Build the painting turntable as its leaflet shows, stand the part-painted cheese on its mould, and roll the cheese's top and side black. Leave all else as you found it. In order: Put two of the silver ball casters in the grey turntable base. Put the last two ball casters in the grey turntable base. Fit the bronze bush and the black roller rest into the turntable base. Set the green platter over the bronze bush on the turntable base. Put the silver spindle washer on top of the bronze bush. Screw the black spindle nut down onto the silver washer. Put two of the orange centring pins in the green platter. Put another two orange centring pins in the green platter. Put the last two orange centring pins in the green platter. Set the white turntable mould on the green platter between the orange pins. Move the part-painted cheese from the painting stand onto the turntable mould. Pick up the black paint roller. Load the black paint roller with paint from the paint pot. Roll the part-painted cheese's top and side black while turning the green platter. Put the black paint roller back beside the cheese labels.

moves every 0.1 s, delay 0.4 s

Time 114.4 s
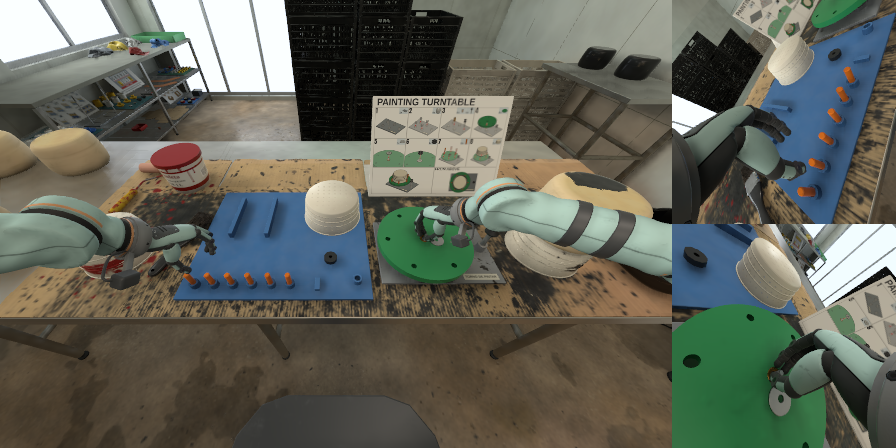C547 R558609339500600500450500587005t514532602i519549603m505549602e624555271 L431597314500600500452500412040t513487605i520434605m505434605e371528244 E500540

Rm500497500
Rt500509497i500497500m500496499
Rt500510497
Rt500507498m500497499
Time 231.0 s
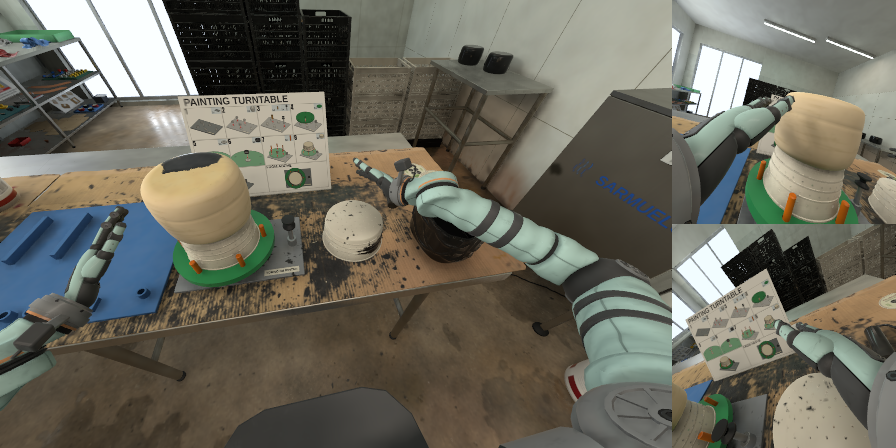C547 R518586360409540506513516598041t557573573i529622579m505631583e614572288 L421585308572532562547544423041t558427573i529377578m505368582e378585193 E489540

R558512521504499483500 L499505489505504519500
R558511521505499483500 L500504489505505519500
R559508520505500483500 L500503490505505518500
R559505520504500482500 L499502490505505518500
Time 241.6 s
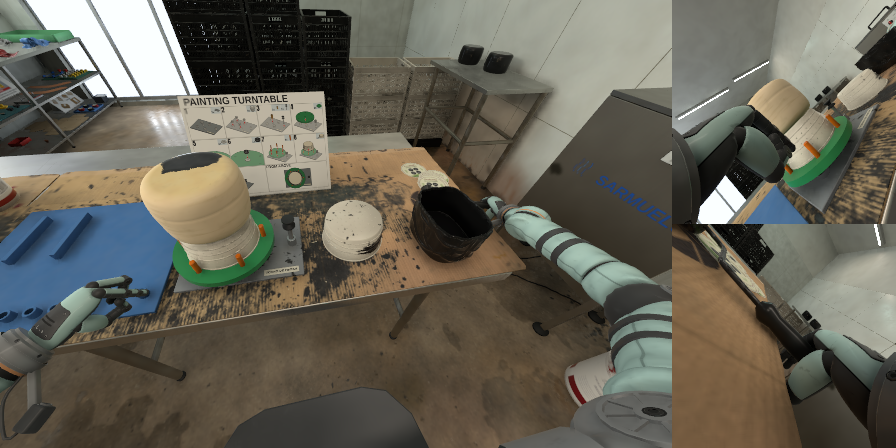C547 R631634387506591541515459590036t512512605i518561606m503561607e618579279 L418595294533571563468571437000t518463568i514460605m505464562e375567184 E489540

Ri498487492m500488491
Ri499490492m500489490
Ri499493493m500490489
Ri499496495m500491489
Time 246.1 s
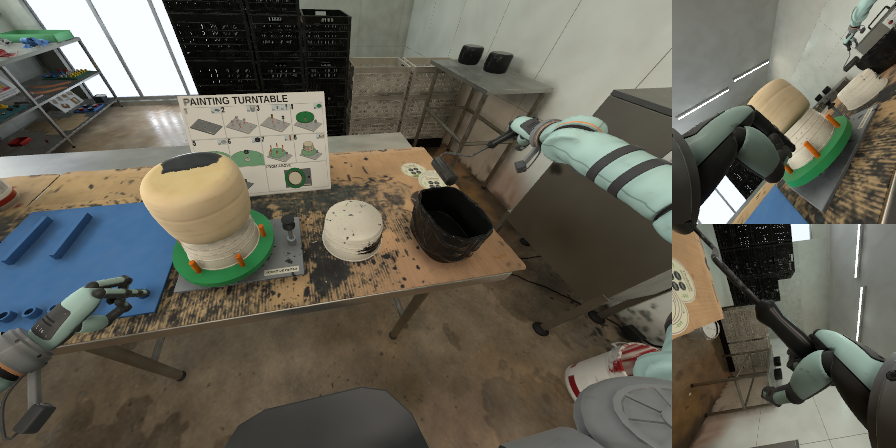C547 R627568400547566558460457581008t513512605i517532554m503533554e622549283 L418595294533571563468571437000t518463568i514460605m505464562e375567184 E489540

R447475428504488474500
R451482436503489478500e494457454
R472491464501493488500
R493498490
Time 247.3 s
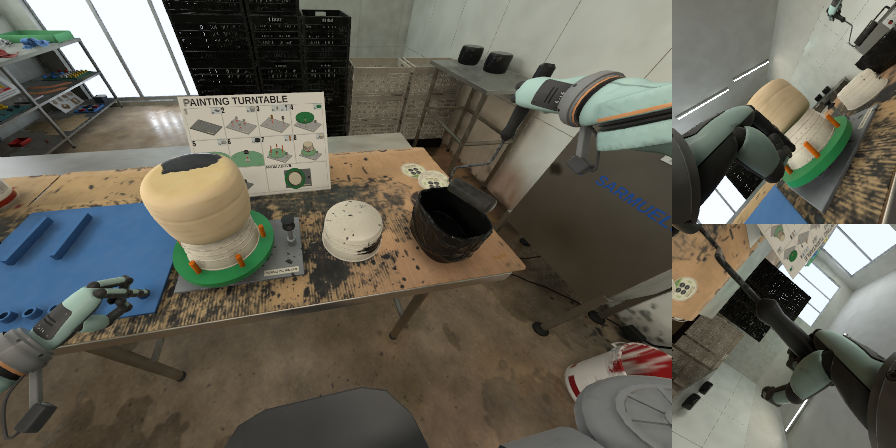C547 R592533362555516582417496556008t513512605i517533554m504533554e626517251 L418596294533571563468571437000t518463568i514460605m505464562e375567184 E489540

hold
hold
hold
hold
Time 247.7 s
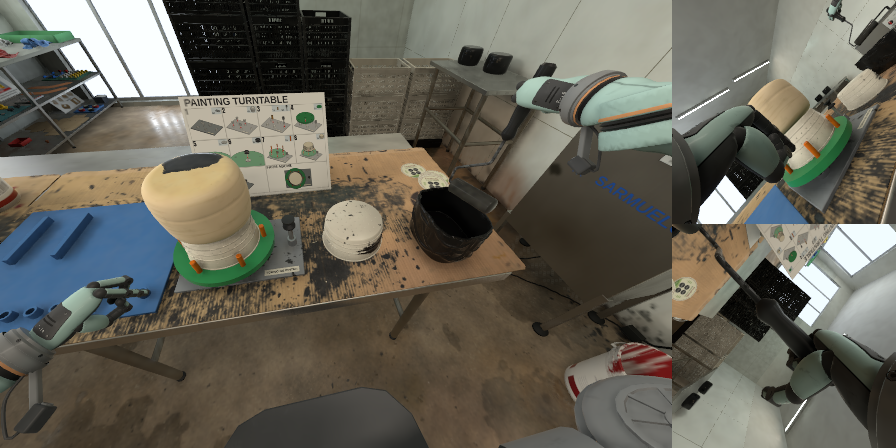C547 R592532362555516582417496556008t513512605i517533554m504533554e626517251 L418596294533571563468571437000t518463568i514460605m505464562e375567184 E489540

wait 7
R500499499
hold
R501499499
hold
hold
R488496503503496505500
R475493507505492511500
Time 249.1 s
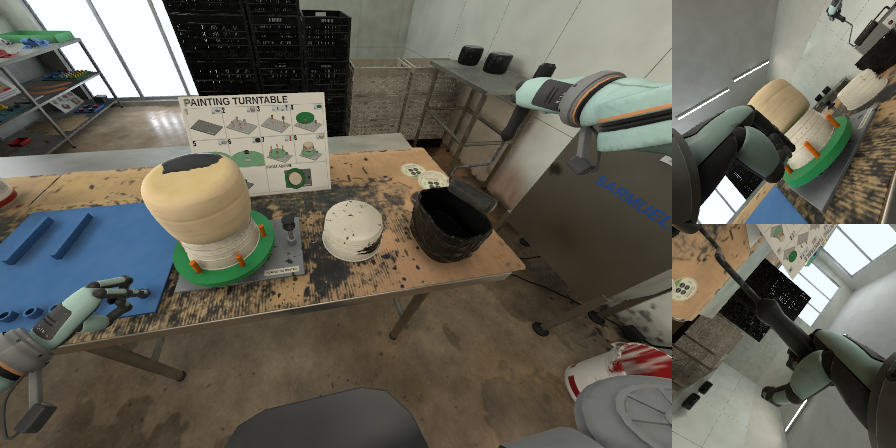C547 R592532362555516582417496556008t513512605i517533554m504533554e626517251 L418596294533571563468571437000t518463568i514460605m505464562e375567184 E489540

R463487509501493513500
R454480509496496514500
R447478509493497514500
R444479508492497513500e481531563
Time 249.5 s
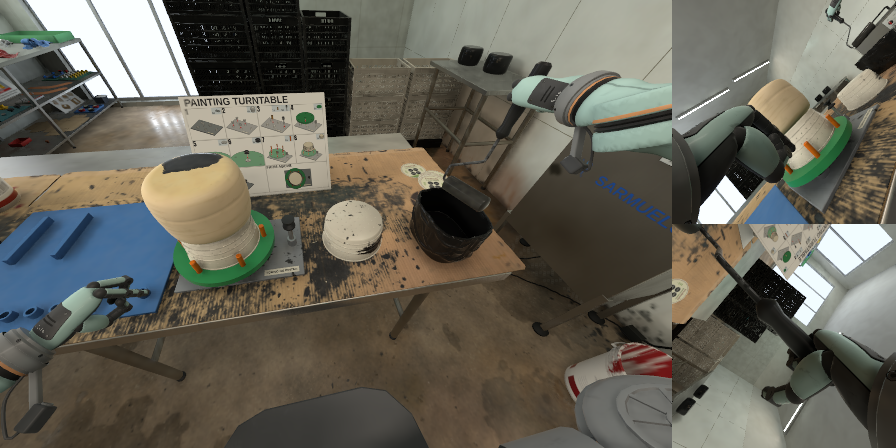C547 R588532363551517585416490553008t513512605i517533554m504533554e626518253 L418596294533571563468571437000t518463568i514460605m505464562e375567185 E489540

R442480507492497513500e470518560
R440482507493497514500e462510556
R438495511492497516500
R436510515491496517500
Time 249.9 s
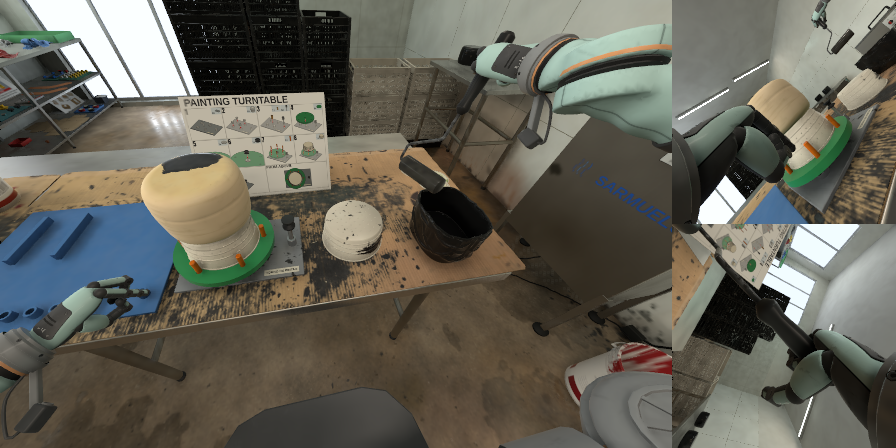C547 R567525368540532586416475549008t513512605i517533554m504533554e626531271 L418596294533571563468571437000t518463568i514460605m505464562e375567184 E489540

R434524517490496519500
R432530517490497519500
R429524507493497514500
R427514495496498509500
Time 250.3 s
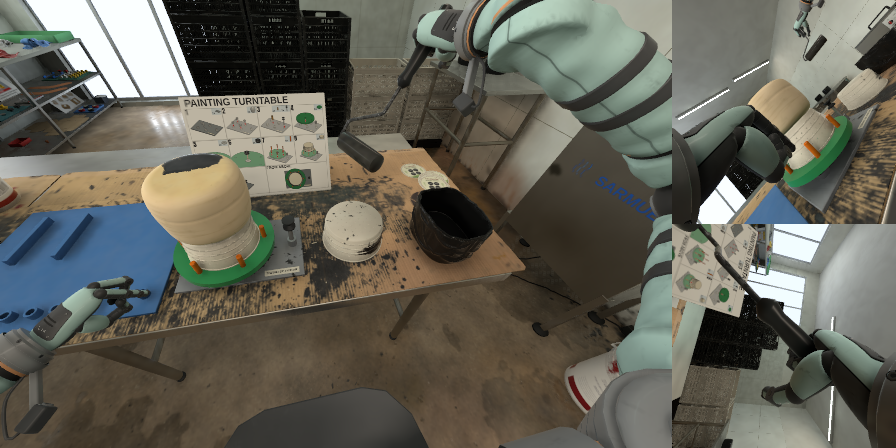C547 R540522373527551582421463549008t513512605i517533554m504533554e610537297 L418596294533571563468571437000t518463568i514460605m505464562e375567184 E489540

R435507489498499505500
R449507489499499504500
R475516495
R498524501
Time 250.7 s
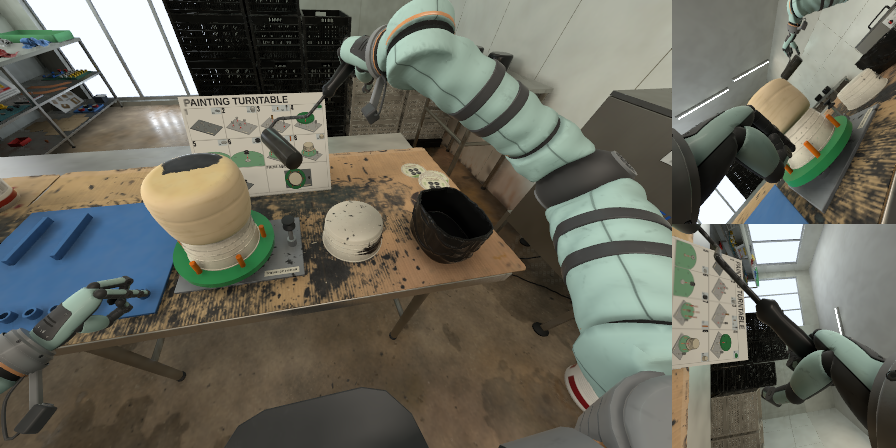C547 R508534377511566574429453552008t513512605i517533554m504533554e587545312 L418596294533571562468571437000t518463568i514460605m505464562e375567184 E489540

R505520501e506510499
R500510497
R484502487
R468499477
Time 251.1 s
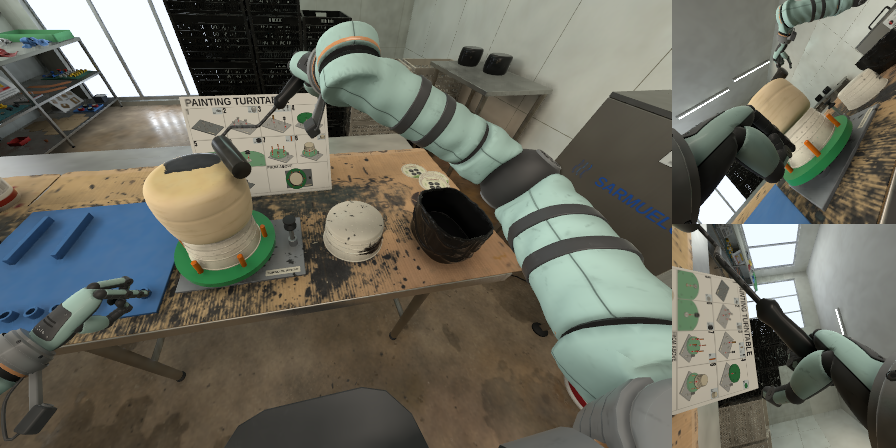C547 R491541375507567573430451552008t513512605i518533554m504533554e572551317 L418596294533571563468571437000t518463568i514460605m505464562e376567184 E489540

R461498471
R460498470
R462499472
R466500474
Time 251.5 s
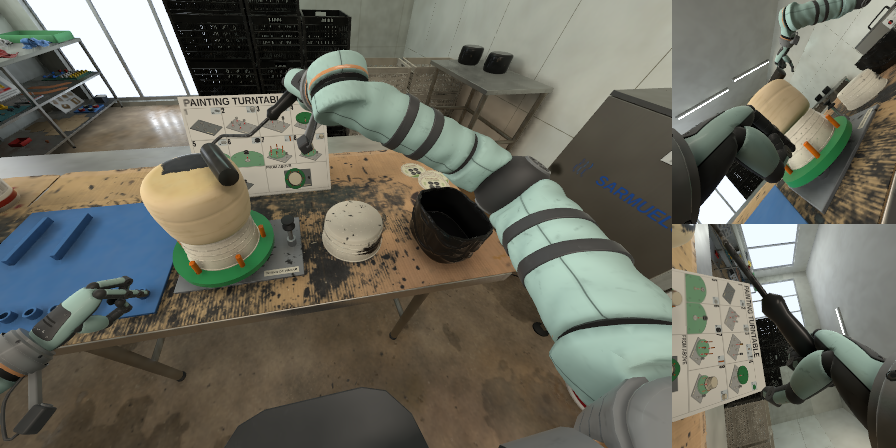C547 R485544372506568573431450552008t513512605i518533554m504533554e569551317 L418596294533571563468571437000t518463568i514460605m505464562e375567184 E489540

R479497483e478495498
R493492493
R500482497
R503474500
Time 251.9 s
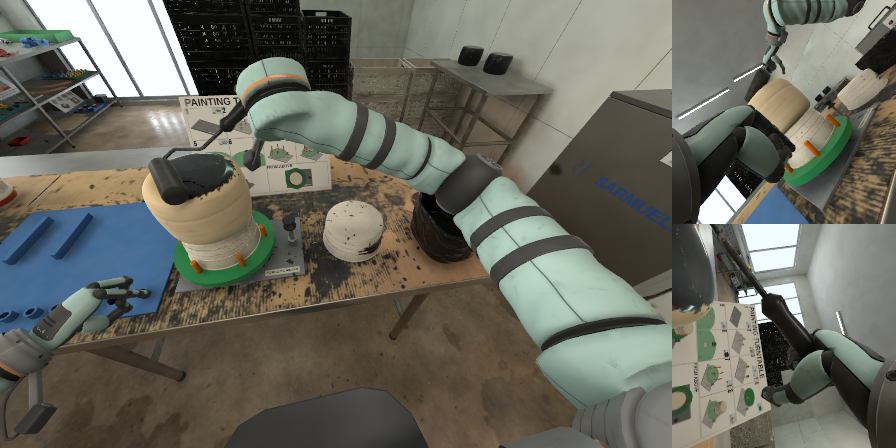C547 R468544360507568573430451552008t513512605i518533554m504533554e553551318 L418596294533571563468571437000t518463568i514460605m505464562e376567184 E489540

R511474506
R519481510
R515488508
hold
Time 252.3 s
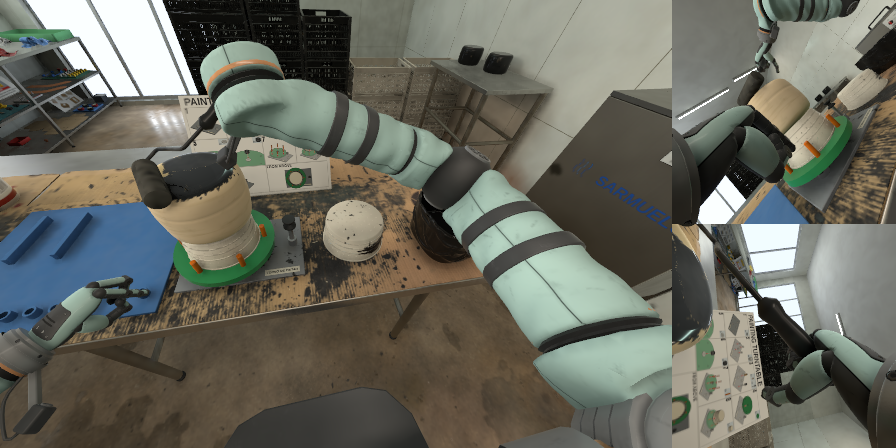C547 R464539357507568573430451552008t513512605i518533554m504533554e547548317 L418596294533571563468571437000t518463568i514460605m505464562e375567184 E489540

R502498499
hold
R507498500
R536494505501501498500
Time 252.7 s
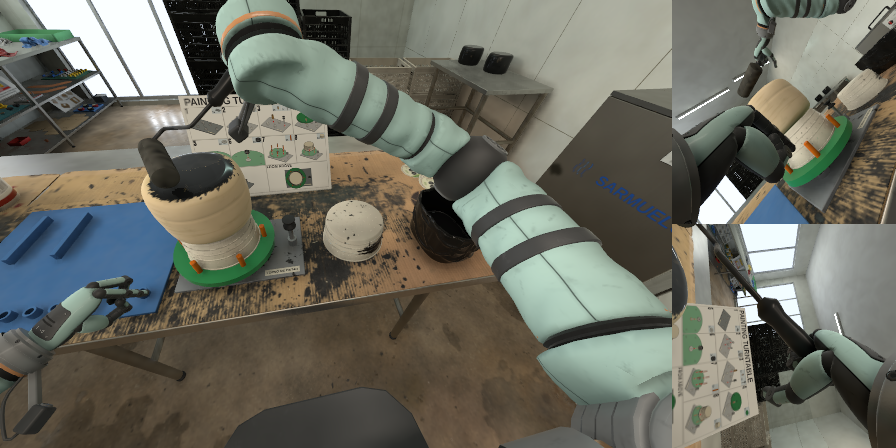C547 R469533360507567573430451552008t513512605i518533554m504533554e550544317 L418596294533571563468571437000t518463568i514460605m505464562e375567184 E489540

R567490510502501496500e557500500
R581487512503501494500
R581483511504502492500
R576478508506503489500
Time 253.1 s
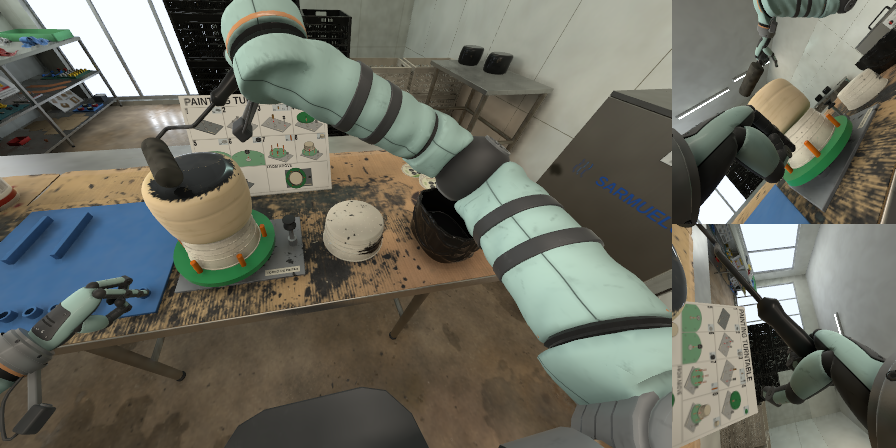C547 R472532361507567574430451552008t513512605i518533554m504533554e552544317 L418596294533571563468571437000t518463568i514460605m505464562e376567184 E489540

R572474506508503486500
R570475505508503485500
R570481504508503485500
R569495500507503486500
